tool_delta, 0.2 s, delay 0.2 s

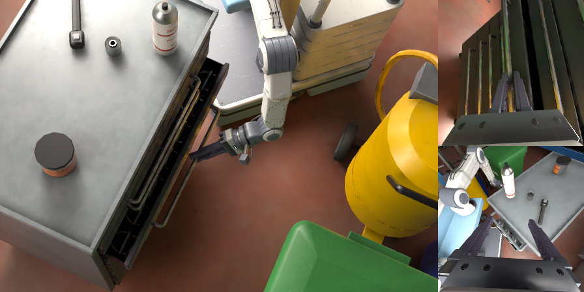R -194 1464 1190, 37 67 -64, -92 17 -35, 80. L 62 1963 658, -86 44 -25, -49 -84 22, 12. Camera 1999, 6 94 33, 100 -7 0

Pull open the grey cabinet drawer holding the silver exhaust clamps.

R499500499500500500500 L538456446501501501488
